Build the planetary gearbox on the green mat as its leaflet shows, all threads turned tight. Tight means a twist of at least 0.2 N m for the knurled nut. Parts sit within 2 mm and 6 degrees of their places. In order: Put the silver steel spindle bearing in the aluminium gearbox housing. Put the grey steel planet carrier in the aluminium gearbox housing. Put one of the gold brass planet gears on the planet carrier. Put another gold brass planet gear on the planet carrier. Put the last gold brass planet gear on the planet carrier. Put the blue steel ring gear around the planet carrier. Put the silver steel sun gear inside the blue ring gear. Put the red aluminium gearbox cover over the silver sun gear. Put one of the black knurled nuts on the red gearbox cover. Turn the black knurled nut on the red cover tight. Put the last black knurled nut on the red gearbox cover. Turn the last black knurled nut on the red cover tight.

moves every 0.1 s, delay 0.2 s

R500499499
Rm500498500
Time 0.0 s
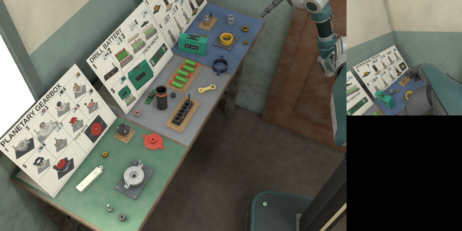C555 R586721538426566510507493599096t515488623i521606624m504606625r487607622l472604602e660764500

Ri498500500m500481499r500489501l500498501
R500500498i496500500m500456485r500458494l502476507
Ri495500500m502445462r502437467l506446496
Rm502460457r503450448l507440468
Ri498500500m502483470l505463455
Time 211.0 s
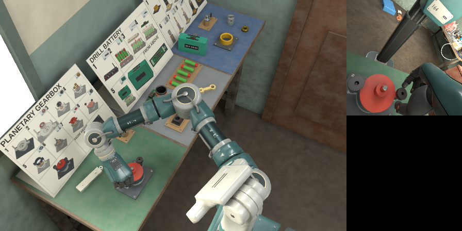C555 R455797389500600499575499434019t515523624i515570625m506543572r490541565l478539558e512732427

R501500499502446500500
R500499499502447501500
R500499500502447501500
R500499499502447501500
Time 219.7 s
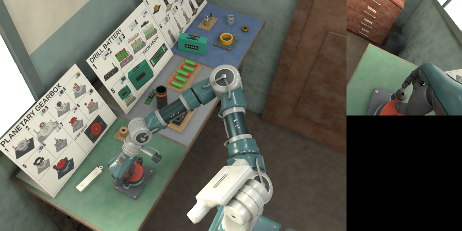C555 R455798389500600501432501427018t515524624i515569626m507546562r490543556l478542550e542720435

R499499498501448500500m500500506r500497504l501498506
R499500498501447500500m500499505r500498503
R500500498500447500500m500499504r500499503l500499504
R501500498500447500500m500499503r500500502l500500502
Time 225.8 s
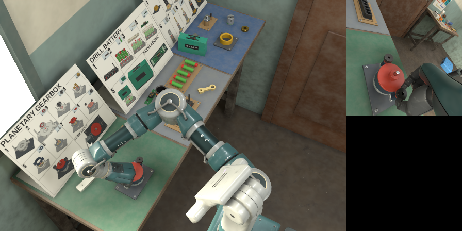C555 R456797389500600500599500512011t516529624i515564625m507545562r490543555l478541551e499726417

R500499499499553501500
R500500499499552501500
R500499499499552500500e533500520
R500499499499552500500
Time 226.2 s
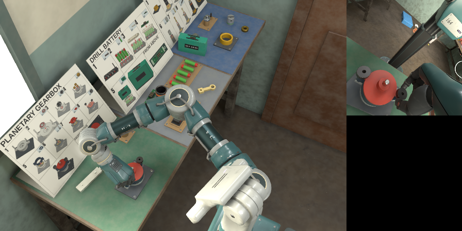C555 R456797389500600500579500438011t516529624i515564625m507545562r490543555l478541551e506729423

R500499499500552500500
R500499499500553501500
R500500499500553501500
R500499499499552501500
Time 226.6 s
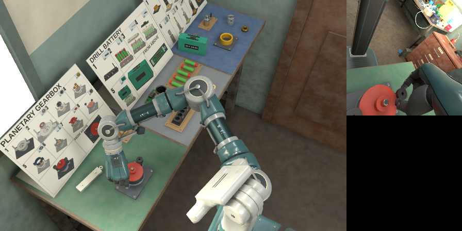C555 R456798389501600501513501401011t516528624i515564625m507545562r490543555l478541551e522728431

R500499499499549501500e534483504
R500499499499544501500
R500499498500540500500
R500499498500528500500
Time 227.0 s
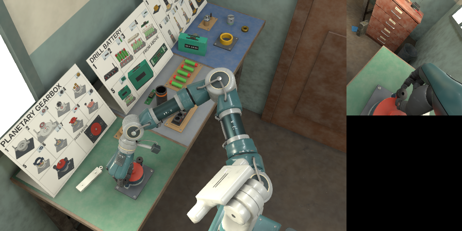C555 R456798389500600500442500418011t515529624i515564625m507545562r490543555l478541551e539724435

R500499498500513501500
hold
R500499499500500500500t501514496i502487496
Rt501509498i501492498l500501500
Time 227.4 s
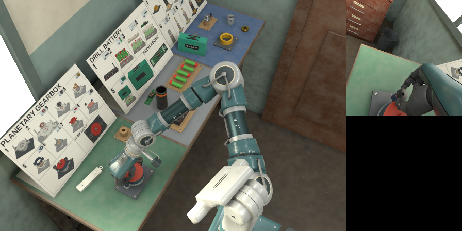C555 R456798389500600500419500442011t515528624i515563625m507545562r490543555l478541551e542714433

Rt501507498i501494498
Rm500500501r500500501
Rt500504499i500497499r500500501
Rt500501500i500499500m500500499r500500499l500499500
R500499499500499500500t500499500i500501500m500500499r500500499
Rt500499500i500501500
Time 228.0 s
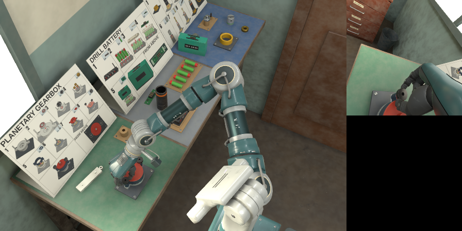C555 R455798389500600500419500442013t515527624i515564625m507545563r490543556l478542551e542714433

R501500499500497500500t500498500i500502500
R501500498501493500500t500497500i500503500
R501500498501482500500t500497500i500504500m500499505r500500503l501500501e500527508
R500500499500469500500m500499506r500499504l501498505e495542510
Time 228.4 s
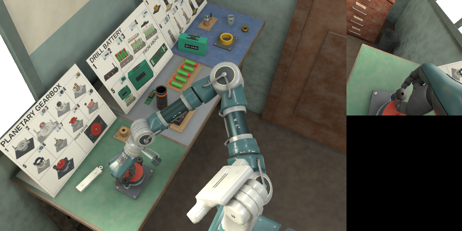C555 R455797389500600500421500439016t515525624i515567625m507545562r490543555l478541551e542715434

R501500500500460500500m499500507r500498507l501499504
R501500499500453500500m499500506r500499503l501499506
R500499498501449500500m500500505r500497504
R500500498501447500500m500499504r500498503l500499504
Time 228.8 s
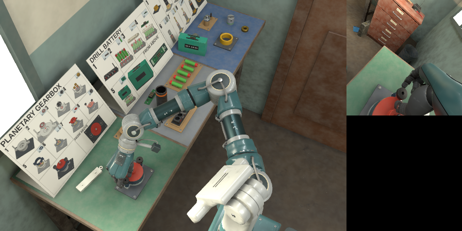C555 R456797389500600500459500409019t515523624i515570625m506544569r490541561l478540555e539727436

R500500498501447500500m500500502r500499503l500500502
R500500498501447499500t500501500m500500501l500500501
R500499498501447499500r500501501e456497478
R500500498501446500500r500500501
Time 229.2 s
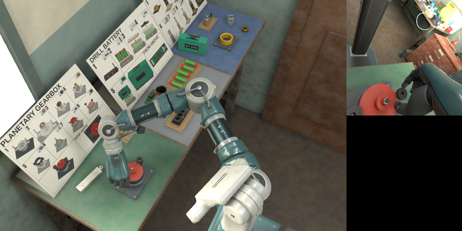C555 R455798389499600500534500406019t515523624i516570626m506544574r490540565l479539559e522732432

R500499498502446500500
R501500499502447500500e471493479
R501500499502447500500e476480478
R501500499502447500500e480473478
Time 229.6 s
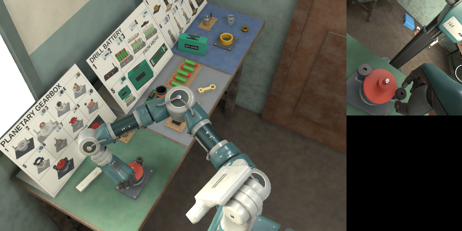C555 R455797389500600499591500459018t515524624i516570626m506544574r490540566l479539560e506731423

R500499498502447500500e486469479
R500499499502447500500
R500499500501447501500e499482492
R501499500501447500500
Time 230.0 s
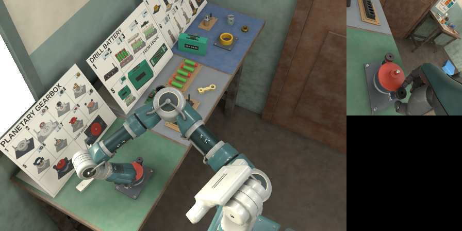C555 R455797389500600499594500535018t515524624i516570625m506544574r490540566l479539560e498721415

R501499499501447500500
R500500498501448500500
R500500498501448500500
R501499499500447500500
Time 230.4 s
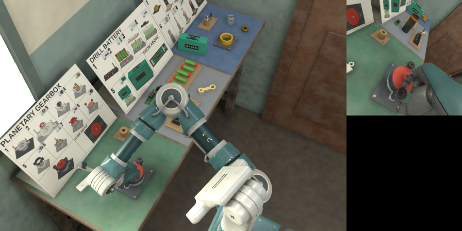C555 R455797389500600500540500591018t515524624i516570625m506544574r490540566l479539560e500714414

R501499499500447501500
R501499499500448501500
R500500498501448500500
R500500498501447500500e550511527
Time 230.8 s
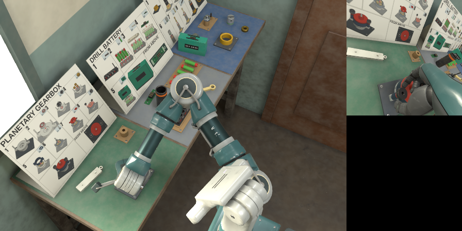C555 R456797389500600500464500593018t515524624i516570625m506544574r490540566l479539560e511711421

R500500499500448501500e556526529
R501499500499450501500
R501499500500452501500
R499499499500459501500
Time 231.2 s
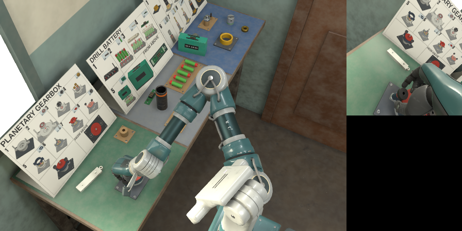C555 R456798389501600500409501541018t515524624i516570625m506544574r490540566l479539560e531716432

R499500499499466500500
R499500500499469500500
R499499500500476501500e505494499
R500498500500488501500
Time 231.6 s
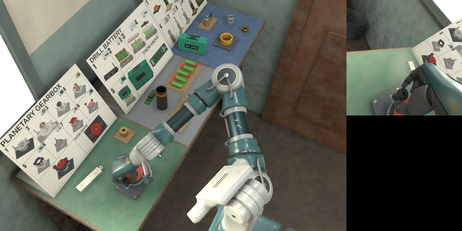C555 R456798389501600500401501483018t515524624i516570625m506544574r490540566l479539560e544718435

hold
hold
hold
Rt500505500i500495500
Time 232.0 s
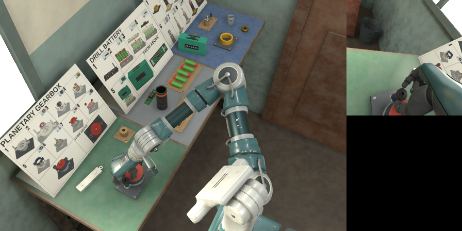C555 R456797389500600500406500467018t515524624i516570625m506544574r490540566l479539560e545717435

R500500499e502507502
R500500499500501500500t500505500i500495500e503509503
Rt499500500i500495500e503509503
R500500498500502500500t500499500i500497500
R500500498500504500500t500510497i501490497m500500499r500501499l500500499e502508502
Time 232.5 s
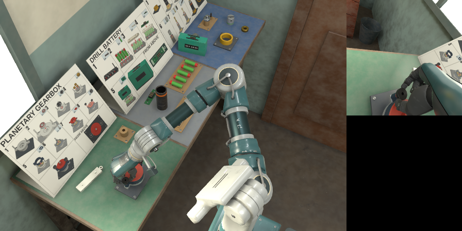C555 R455797389500600500405500468012t515528625i516566626m506544574r490540566l479539560e545719435

R501500498500507500500t502521493i503482493m500500497r500500497l500500497e503511503
R501500499500511500500t503529490i504476490l501500497
R501500499500523500500t504527490m500500497r500500497e500519504
R501499498501535500500i503475490m500500497r500500497l501501498e493523504
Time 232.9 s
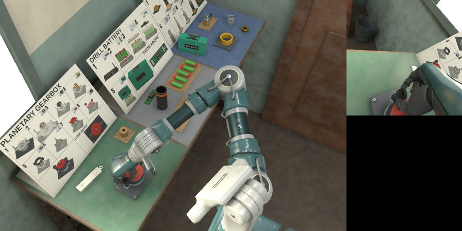C555 R455798389500600500403500476010t514529624i516563625m507544572r490540564l478539558e546722436

R501499499500543500500m500500497l500500498
R500499499500547500500t505525491m500500497r500500497l500500498
R500499498500550500500m500500497l500500498
R500499498500550500500m500500497r500501497l500501498
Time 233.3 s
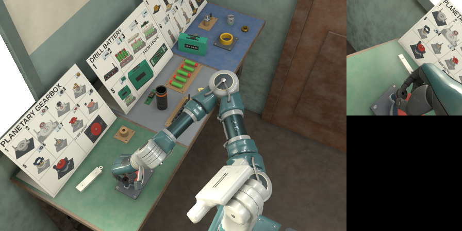C555 R455798389500600500404500528009t515530624i515564625m507544568r491540561l479540555e542728437

R500500498500550499500e449492481
R500499498500550499500m500500497r499501498l500501498
R501499498500550499500e457496478
R501500498500550499500e461484474
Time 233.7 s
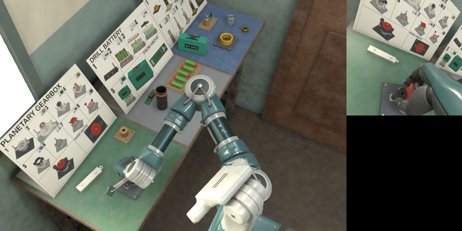C555 R455797389500600499448500585009t515530624i516564625m507544565r491541558l479541553e522727431

R501500498500550499500m500501499r500502499l500501499e465470469
R500499498500550499500e472475472
R500499498499550499500e478482475
R501499498499550500500e484492483
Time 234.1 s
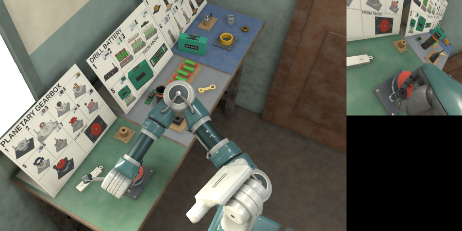C555 R455797389500600500519500598009t515530624i516564625m507544563r490542556l478542551e505720420

R501499498499550500500
R500499498499550500500
R500499498499550500500
R500499498500549500500e502510505
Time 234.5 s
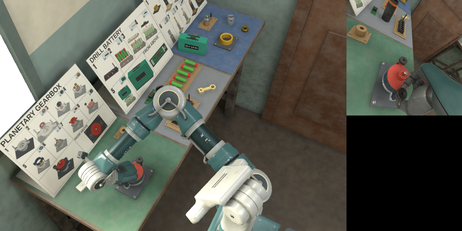C555 R455797389500600500581500559009t515530624i516564625m507545562r490543556l478542551e498717413

R500499497500537500500
R500499497499517500500
hold
Rt507525491
